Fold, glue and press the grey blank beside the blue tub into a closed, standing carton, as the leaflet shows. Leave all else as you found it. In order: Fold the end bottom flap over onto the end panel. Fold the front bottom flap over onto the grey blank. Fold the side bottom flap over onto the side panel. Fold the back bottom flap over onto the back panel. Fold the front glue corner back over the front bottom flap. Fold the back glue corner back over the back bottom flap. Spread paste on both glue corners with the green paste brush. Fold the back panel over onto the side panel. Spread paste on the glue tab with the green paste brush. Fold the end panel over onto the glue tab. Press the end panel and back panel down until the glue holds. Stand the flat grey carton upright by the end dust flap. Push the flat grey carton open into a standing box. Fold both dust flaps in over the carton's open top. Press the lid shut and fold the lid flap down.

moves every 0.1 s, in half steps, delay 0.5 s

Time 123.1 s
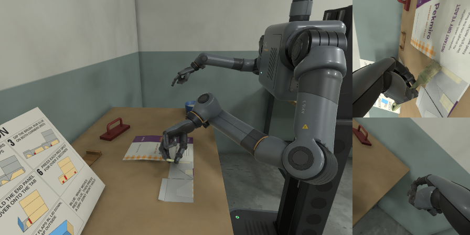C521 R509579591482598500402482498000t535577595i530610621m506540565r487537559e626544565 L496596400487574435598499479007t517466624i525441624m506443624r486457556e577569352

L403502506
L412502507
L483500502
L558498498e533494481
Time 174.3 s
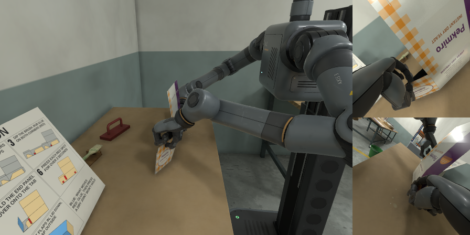C521 R506608473492597475473474407000t535577595i529610621m506540565r487537559e580544562 L488588407492599508590511459000t516458606i525447608m506455563r486458556e577539328

L495506522503540499500
L496506523501540498500
L497506526500540500500
L499506527503538499500
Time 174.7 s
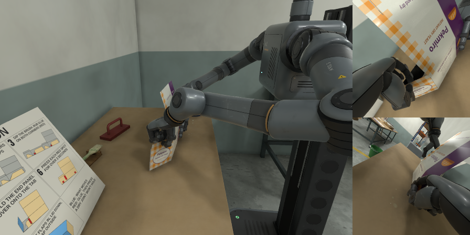C521 R506608473492597475473474407000t535577595i530611621m506541564r487537559e580544562 L485588410496600508576508435000t516458606i525447608m506455563r486458556e569532327

L502506526503538499500
L503508529501540498500
Ri500500499m500501502 L503508529501540498500
L502508526501536498500t505490496i499510494
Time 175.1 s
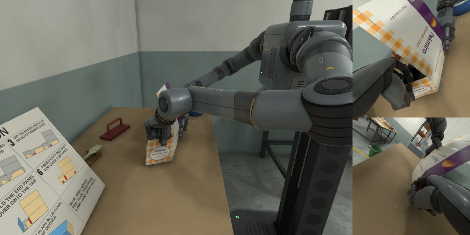C521 R506608473492597475472474407000t535577595i530611621m506540564r487537559e580544562 L484588415499600508554508416000t516458606i525447608m506455563r486458556e562529329

Ri500499500 L503504520500524500500
Ri500499500m500501503
Ri500498501
hold
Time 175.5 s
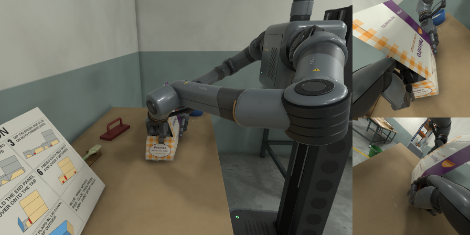C521 R506608473492597475472474407000t535577595i530611620m506540563r487537559e580544562 L484588419502600509528508404000t515458606i524447608m506455563r486458556e555532334

hold
Rm500502503 L504504505501500510500
R503498499500502500500m500502504 L504504502503500520500
R522494519497514501500 L504504502501500523500
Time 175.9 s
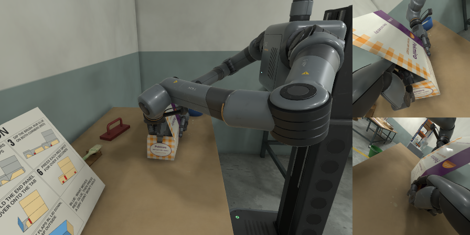C521 R506608473492596475472474408000t535577595i530610620m506540564r487537559e580544562 L484588421502600509518508402000t515459607i524448608m506455563r486458556e553533336

R540484540494524503500i500500501 L504504502499500522500
R543470560495526504500i500501500m500500499 L503504504493498521500t505488494
R528454565496524503500m500499498 L503502506488496518500
R499448561498518499500 L502502505486496517500
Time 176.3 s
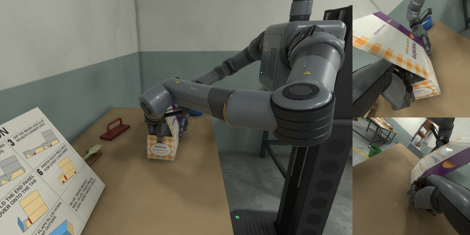C521 R506608473492596474472473408000t535577595i529609621m506540564r487537559e581544563 L484588421496599510517511402000t515459607i524448608m506455563r486458556e555533334

R469450549498512499500m500499499 L499504502484496516500
R438460530500506500500m500500499 L499504502482496513500
R416472516e449506488 L501502503479494509500
R405480503 L500502504478494506500
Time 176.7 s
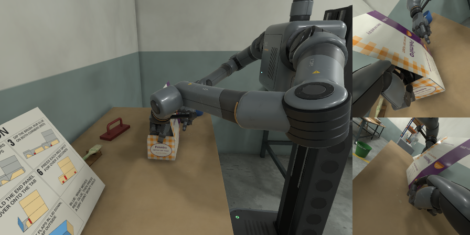C521 R513602484485595473456469416000t535577595i529610621m506541566r487537559e595535571 L483588421481598505517509402000t516459607i524448608m506455563r486458556e558532332

R412484495 L498502504479494505500
R447490494 L501502503487496502500
R482496499
R501500503500502500500 L501502503
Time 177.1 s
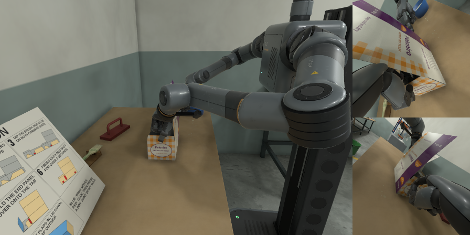C521 R502593492484595473451469418000t535577595i529610621m506541565r487537559e591530571 L483588420472596491520497402000t516458607i524448609m506455563r486458556e557533333

hold
R500500500
L500502500
hold
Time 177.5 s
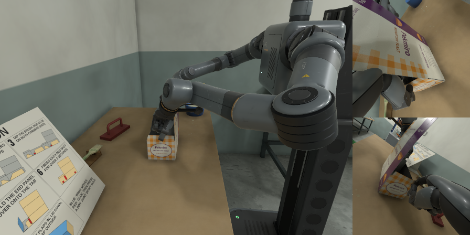C521 R489591491484595473452469418000t535577595i529610621m506541565r487537559e583534568 L483588421470594481523488404000t516458607i524447609m506455563r486458556e555534334

hold
R498500499
hold
hold
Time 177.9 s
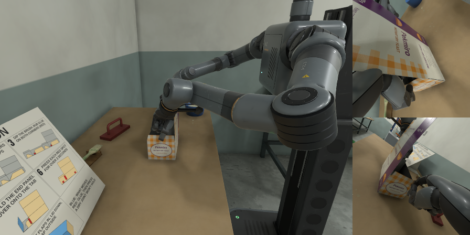C521 R490591491484595473451469419000t535577595i529610621m506541565r487537559e583534568 L483588421470594481523488404000t516458607i524447609m506455563r486458556e555535335

hold
R493502487500494500500
R489502478500490500500
R490502476
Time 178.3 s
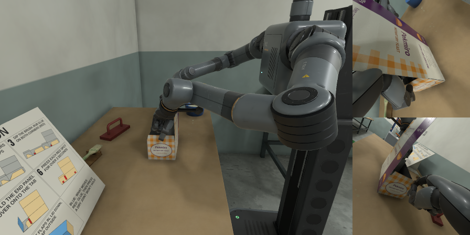C521 R489591491484595473451469419000t535577595i529610621m506541565r487537559e583534568 L483588421470594481523488404000t516458607i524447609m506455563r486458556e555535335

R494502481
R498502483
R499502486 Lt506489493
R499504490
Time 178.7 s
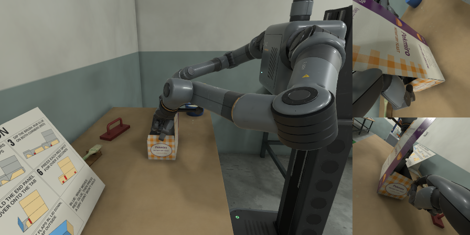C521 R488591489485595473454469417000t535577595i529610621m506541565r487537559e580536566 L483588421470594481523488404000t516458607i524448609m506455563r486458556e555535335

R499506493
R501512498i500501499
R501516503
R500520504
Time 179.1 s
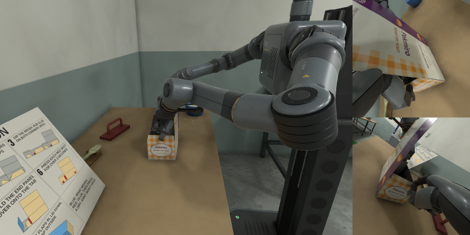C521 R488591485485595473455469416000t535577595i529609621m506541565r487537559e578537565 L483588421470594481523488404000t516458607i524448609m506455563r486458556e555535335

R500520504
R501518503i500499501
L498502499
hold
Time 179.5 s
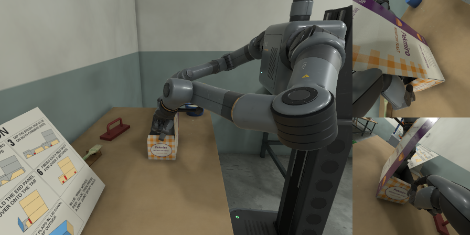C521 R488593485485595472454469417000t535577595i530612619m506541565r487537559e578538564 L483588421470594481523488403000t516458607i524447609m506455563r486458556e555535335

Ri499493503
Ri499492504
R500514500i499491504
R499518502i499490505
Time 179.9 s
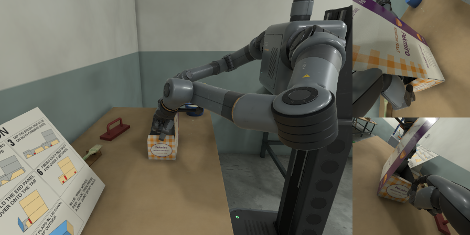C521 R488595485484594471455467417000t535577595i530618617m506541565r487537559e579539564 L483588421470594481523488403000t516458607i524447609m506455563r486458556e555535335

R501518503i499489505
Ri499488505
Ri498485506
Ri498484506
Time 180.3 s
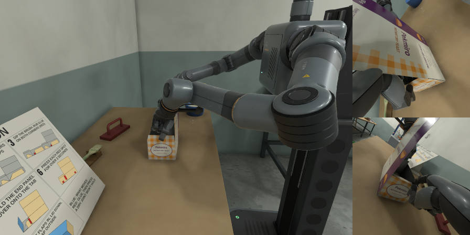C521 R488595485484594471455467417000t535577595i530617617m506541565r487537559e579539564 L483588421470594481523488403000t516458607i524447609m506455563r486458556e555535335

Ri498484506 Lt505491495i500507496
R501518503 L497496510504502500500t502497499i500503499
Ri498483506 L497492519508504498500t500501500i500499500
Ri498482506 L496492520511504497500i500498500
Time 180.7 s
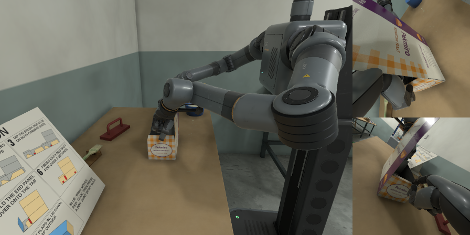C521 R488595485484594470455466418000t535577595i530617617m506541565r487537559e579540564 L483588421470594481523488403000t516458607i524447609m506455563r486458556e555535335

R502520505i498482506 L492494519513504498500t500500499i500497500
Ri498481506 L491496516513506498500t501499498i500497500
L492498514513506498500t501503499i500494500m500501502r500501502
Ri498480506 L494502511508504498500t501511500i501490500m500501505r500501505
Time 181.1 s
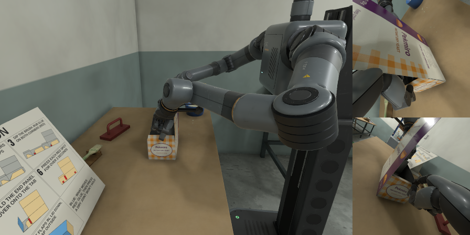C521 R487595484483594470455465418000t535577595i530615618m506541565r487537559e579540564 L483587422471594484522491403000t516461609i524448609m506455563r486458556e555535335

Ri498479506 L497508510t501513501m500500506r500501505
L498510508t502512500m500500506r500501506
Ri498478507 L497512505t502507499m500500506r500501505
L496514503m500500505r500501504
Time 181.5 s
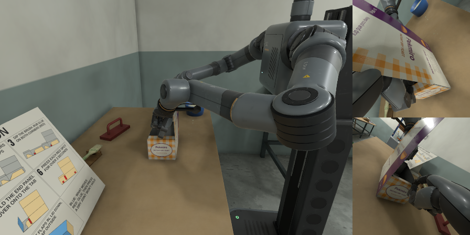C521 R487595484483594469455465418000t535577595i530614619m506541565r487537559e579540564 L482586425472596493519498402000t516462608i525445609m506455563r486458556e555535335

Ri498477507 L497516501t501501498m500500504r500500503
Ri498476507 L497518501t500499499
L497522501t500498500
Ri498476506 L497520501t501497501
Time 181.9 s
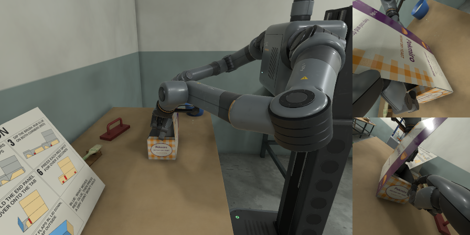C521 R487595484483594469455465418000t535577595i530614619m506541565r487537559e579540564 L482588427473596495517500401014t518477607i526435609m506456571r487459564e554536336

Lt501497501
Lt501498502
Ri498476506
Ri498475506 Lt501500503
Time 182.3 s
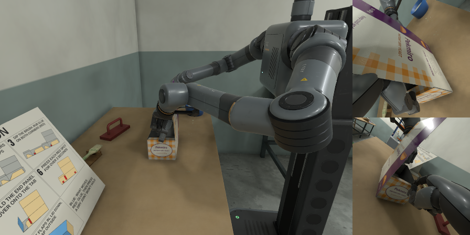C521 R487594484483594470455465418000t535577595i530613620m506541565r487537559e579540564 L482589427472596495517500401014t517477604i526435609m506456575r487460567e554537336

Lt501501504
Lt502501504
Lt502502504
Ri497475505 Lt502502504
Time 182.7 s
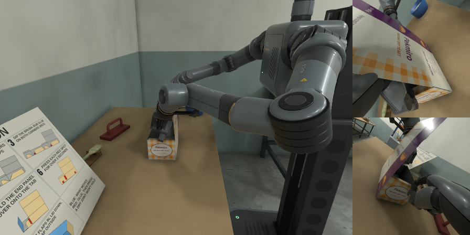C521 R487594484483594469455465418000t535577595i530612620m506541565r487537559e579540564 L482589427472596495517500401009t517472603i526435609m506456575r487459567e554537337

Ri497474505 Lt502503504
L496512498
R501520507i497474505 L495480488504498502500t501504504
R501514507i497473505 L491448470505496503500t501504505
